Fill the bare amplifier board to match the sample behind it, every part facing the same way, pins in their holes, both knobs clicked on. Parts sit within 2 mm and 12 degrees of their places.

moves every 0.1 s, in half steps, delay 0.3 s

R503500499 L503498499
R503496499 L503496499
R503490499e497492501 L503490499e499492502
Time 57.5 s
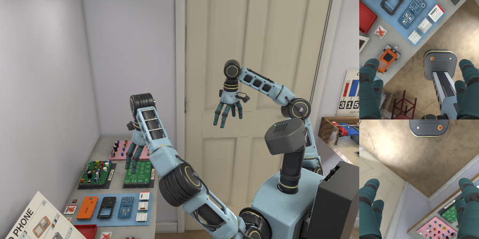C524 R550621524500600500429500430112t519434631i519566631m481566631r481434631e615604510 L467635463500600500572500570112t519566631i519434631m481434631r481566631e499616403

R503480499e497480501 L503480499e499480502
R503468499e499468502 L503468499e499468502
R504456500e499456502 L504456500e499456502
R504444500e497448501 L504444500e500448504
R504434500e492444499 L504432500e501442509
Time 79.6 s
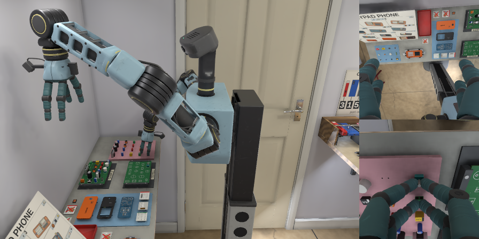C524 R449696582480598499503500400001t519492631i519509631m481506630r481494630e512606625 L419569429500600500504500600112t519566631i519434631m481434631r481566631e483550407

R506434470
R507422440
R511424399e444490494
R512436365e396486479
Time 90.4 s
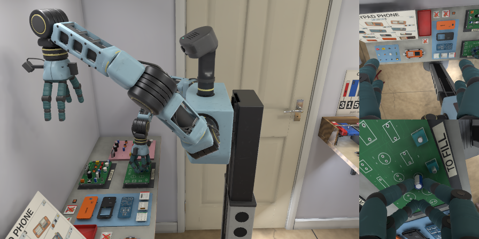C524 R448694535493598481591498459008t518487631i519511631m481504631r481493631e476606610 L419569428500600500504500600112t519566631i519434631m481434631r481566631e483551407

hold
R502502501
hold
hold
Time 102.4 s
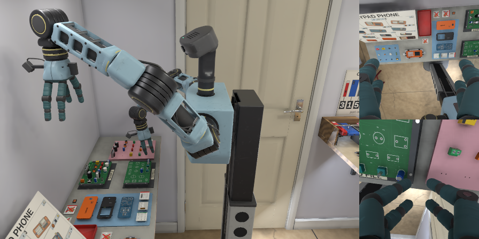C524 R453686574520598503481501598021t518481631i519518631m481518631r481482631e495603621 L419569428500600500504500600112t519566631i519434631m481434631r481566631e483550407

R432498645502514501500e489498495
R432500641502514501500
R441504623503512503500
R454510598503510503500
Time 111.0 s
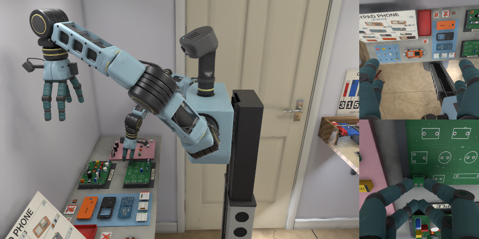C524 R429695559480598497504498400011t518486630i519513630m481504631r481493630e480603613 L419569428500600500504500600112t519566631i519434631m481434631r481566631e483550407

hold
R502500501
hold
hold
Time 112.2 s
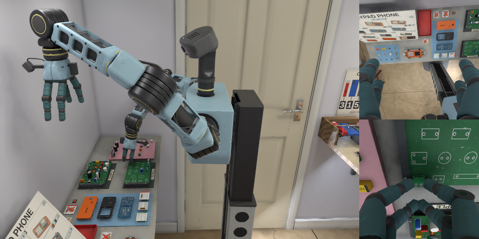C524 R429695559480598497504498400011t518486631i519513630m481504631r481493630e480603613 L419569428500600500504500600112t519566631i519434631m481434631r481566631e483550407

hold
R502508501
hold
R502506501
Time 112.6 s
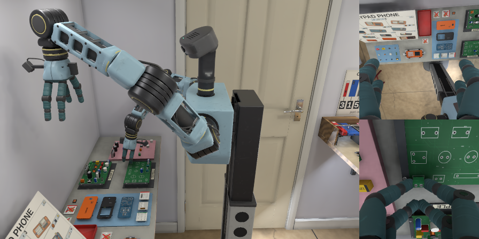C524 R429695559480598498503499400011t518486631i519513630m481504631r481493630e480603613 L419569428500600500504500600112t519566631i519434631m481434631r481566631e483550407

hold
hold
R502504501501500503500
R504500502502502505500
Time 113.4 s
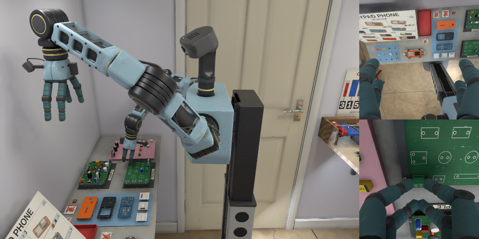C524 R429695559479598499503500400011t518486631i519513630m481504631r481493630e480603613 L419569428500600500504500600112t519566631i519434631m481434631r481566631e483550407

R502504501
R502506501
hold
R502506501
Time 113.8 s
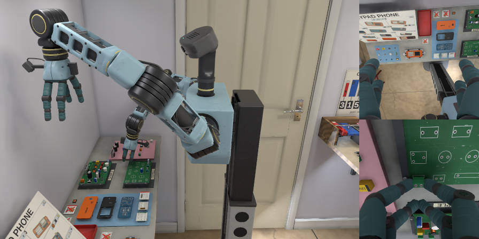C524 R429695559476597500502500400011t518486631i519513630m481504631r481493630e480603613 L419569428500600500504500600112t519566631i519434631m481434631r481566631e483550407

R502500501
hold
hold
hold
hold
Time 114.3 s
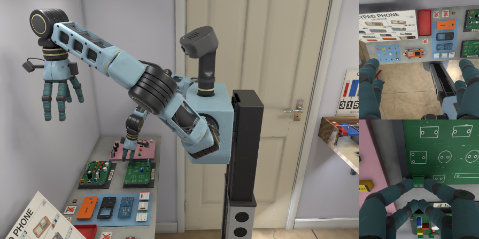C524 R429695559476597500502500400011t518486631i519513630m481504631r481493630e480603613 L419569428500600500504500600112t519566631i519434631m481434631r481566631e483550407

hold
R502500501501500503500t500510496i500486495
R504500502501500507500
R504498500501500513500
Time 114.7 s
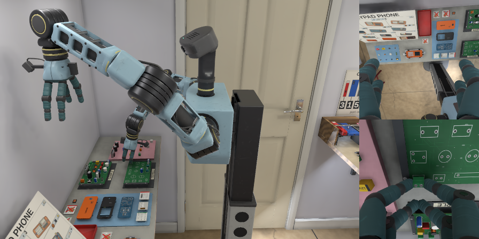C524 R429695559476597500502500400011t518486631i519513630m481504631r481493630e480603613 L419569428500600500504500600112t519566631i519434631m481434631r481566631e483550407

R504498500501500513500
hold
R502502501
hold
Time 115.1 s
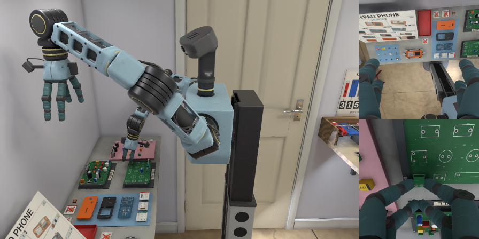C524 R429694559471596501502501400011t518486630i519513630m481504631r481493630e481603614 L419569428500600500504500600112t519566631i519434631m481434631r481566631e483550407

hold
R503504499
hold
R503506499
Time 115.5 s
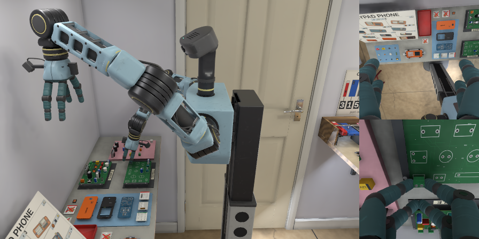C524 R429694559470595501502501400011t518486630i519513630m481504631r481493630e482604614 L419569428500600500504500600112t519566631i519434631m481434631r481566631e483550407

R500498500
R500498500
hold
hold
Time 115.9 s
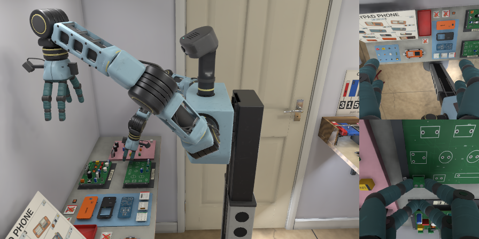C524 R429694559470595501502501400011t518486630i519513630m481504631r481493630e481604614 L419569428500600500505500600112t519566631i519434631m481434631r481566631e483550407

hold
hold
hold
R500498500
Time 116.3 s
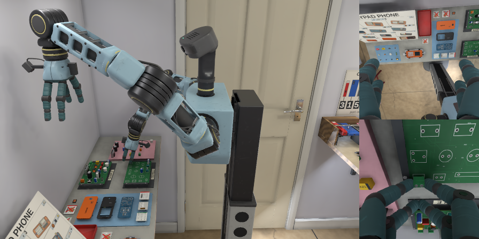C524 R429694559470595501502501400011t518486630i519513630m481504631r481493630e482604614 L419569428500600500504500600112t519566631i519434631m481434631r481566631e483550407

R502496501500500504500i499485493
R502496501501500509500
R504496502499500513500
R506498502498500514500
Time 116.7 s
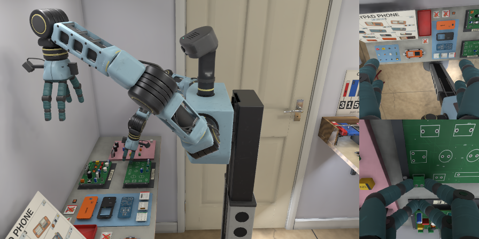C524 R429694559469595501502501400011t518486630i519513630m481504631r481493630e482604614 L419569428500600500504500600112t519566631i519434631m481434631r481566631e483550407

hold
R504498500
hold
hold
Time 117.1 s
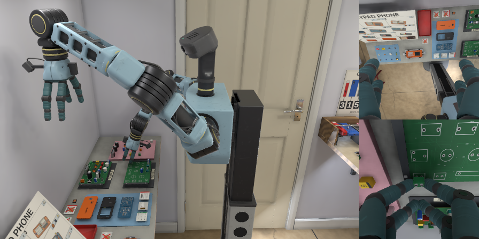C524 R429694559463593500502501400011t518486630i519513630m481504631r481493630e484604616 L419569429500600500504500600112t519566631i519434631m481434631r481566631e483550407

hold
hold
hold
R502500501
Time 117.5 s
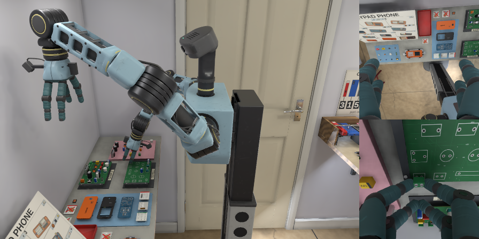C524 R429694559462593500501501400011t518486630i519513630m481504631r481493630e484605616 L419569429500600500504500600112t519566631i519434631m481434631r481566631e483550407

hold
R502502501
R503502499
R503504499
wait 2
R502498501
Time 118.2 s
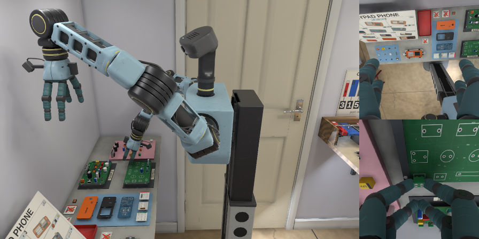C524 R429694559462593500501501400011t518486630i519513630m481504631r481493630e484605616 L419569429500600500504500600112t519566631i519434631m481434631r481566631e483550407

hold
hold
hold
R503500499
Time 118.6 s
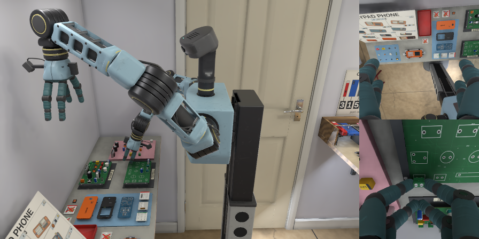C524 R429694559462593500501501400011t518486630i519513630m481504631r481493630e484605616 L419569429500600500504500600112t519566631i519434631m481434631r481566631e483550407

hold
hold
R503498499
R500494500
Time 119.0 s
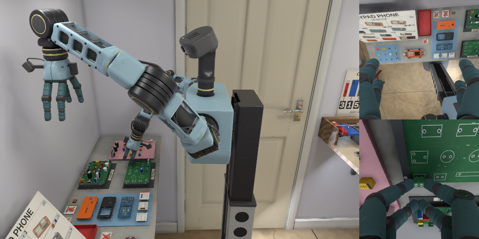C524 R429694559462593500501501400011t518486630i519513630m481504631r481493630e484605616 L419569429500600500504500600112t519566631i519434631m481434631r481566631e483550407

R500494500499500497500
R500496500499500493500
R500500500499500482500
R498502499501498472500
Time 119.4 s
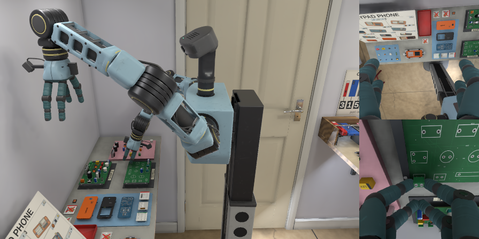C524 R429694559463593500501501400011t518486630i519513630m481504631r481493630e484605616 L419569429500600500504500600112t519566631i519434631m481434631r481566631e483550407

R496502498499498471500
R496500498499498476500
hold
hold
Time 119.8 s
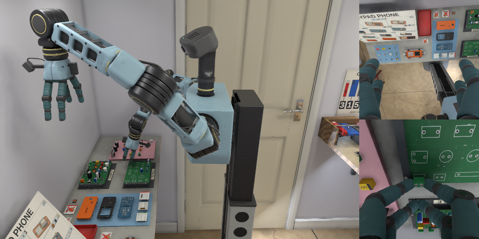C524 R429694559473596500502500400011t518486630i519513630m481504631r481493630e481603614 L419569429500600500504500600112t519566631i519434631m481434631r481566631e483550407

Rt500509497i499484493
hold
hold
hold
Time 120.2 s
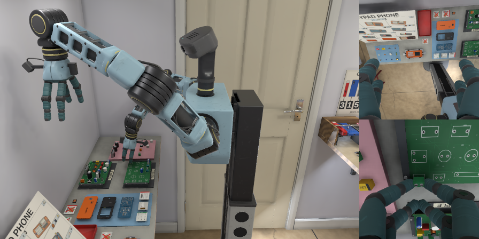C524 R429694559480598499503500400011t518486630i519513630m481504631r481493630e480603613 L419569429500600500504500600112t519566631i519434631m481434631r481566631e483550407

R503500499
Ri499485493
hold
R502502501501500498500
hold
R502504501
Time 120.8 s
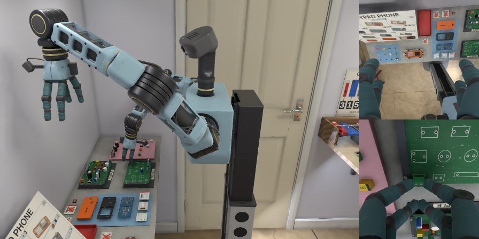C524 R429694559479598499503500400011t518486631i519513630m481504631r481493630e480603613 L419569429500600500504500600112t519566631i519434631m481434631r481566631e483550407

hold
R503502499
R503502499
Ri499485494
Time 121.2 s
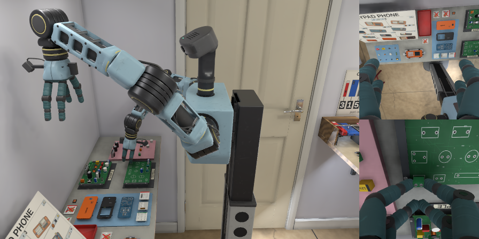C524 R429695559480598499503500400011t518486631i519513630m481504631r481493630e480603613 L419569428500600500504500600112t519566631i519434631m481434631r481566631e483550407

R502502501i499485494
Ri499485494
R502502501i499485493
Ri499485493
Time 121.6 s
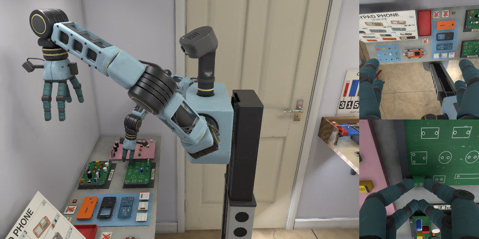C524 R429695559480598499502500400011t518486631i519513630m481504631r481493630e479603613 L419569429500600500504500600112t519566631i519434631m481434631r481566631e483550407

R503502499i499485493
Ri499485493
R502500501i499485493
Ri499485493
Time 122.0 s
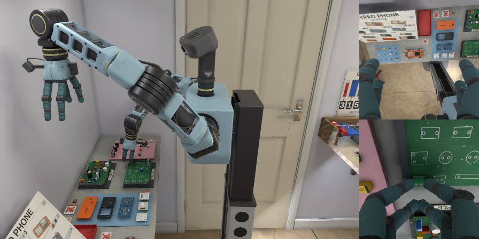C524 R429695559480598500502500400011t518486631i519513630m481504631r481493630e479603613 L419569428500600500504500600112t519566631i519434631m481434631r481566631e483550407

Ri499485493
Ri499485493
Ri498485493
Ri498485493
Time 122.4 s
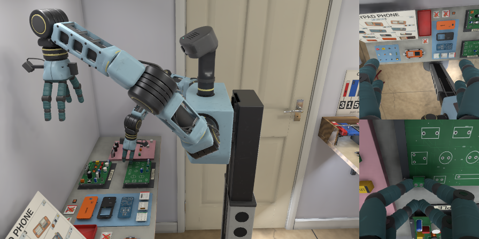C524 R429695559480598499502500400011t518486631i519513630m481504631r481493630e479603613 L419569428500600500504500600112t519566631i519434631m481434631r481566631e483550407

Ri499486494m500486493
R503498499t500504499i499493497m500493497r500507497
Rt500499500i500501500m500501500r500499500
Rt500497500i500502500m500502500r500497500
R502498501t500496500i500504500m500504500r500496500
R502494501t500495500i500505500m500512500r500491500
R502490501
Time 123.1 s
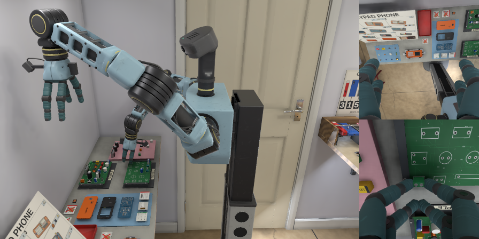C524 R429695559480598499502500400013t518485631i519514630m481506631r481492631e479603613 L419569428500600500504500600112t519566631i519434631m481434631r481566631e483550407

R502478501t501500500i500501500r500493500
R502462501500502500500t500501500
R500454515500516500500
R499454539500536500500m500501500
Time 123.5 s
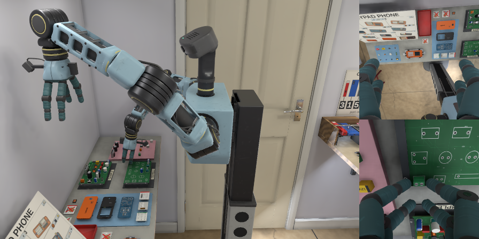C524 R429694559480598499503500400023t518480631i519519630m481515631r481484631e480603613 L419569429500600500504500600112t519566631i519434631m481434631r481566631e483550407

R497466572500564500500i500500501
R494480605500590500500
R495490630500608500500
R496496643500618500500e546502525
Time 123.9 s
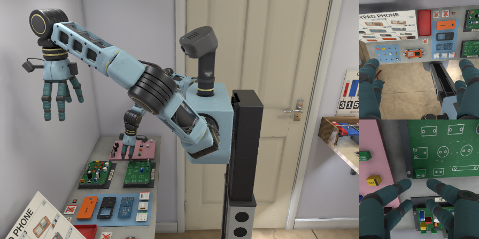C524 R429688562480598501492500400021t518481631i519518630m481518631r481482631e484601616 L419569428500600500504500600112t519566631i519434631m481434631r481566631e483550407

R499500646502622501500e539502520
R501504647502624501500e528502516
R504516640503622499500e519504508
R503530631502618501500
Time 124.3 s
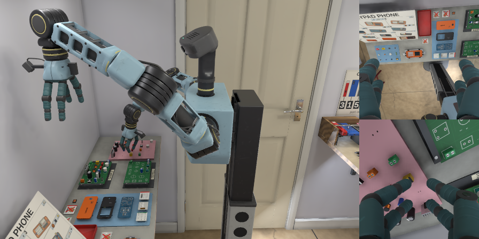C524 R427686582484598511441499419021t518481631i519519631m481518631r481482631e492602620 L419569429500600500505500600112t519566631i519434631m481434631r481566631e483550407

R505544606502598501500
R504550575502572501500
R504546543502542501500
R503532519
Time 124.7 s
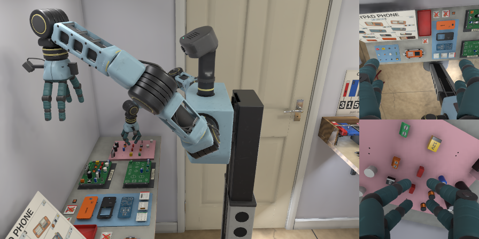C524 R428689603494598518404500472021t518481631i519519631m481518631r481482631e494603621 L419569429500600500504500600112t519566631i519434631m481434631r481566631e483550407

R502518505502508501500
hold
hold
hold
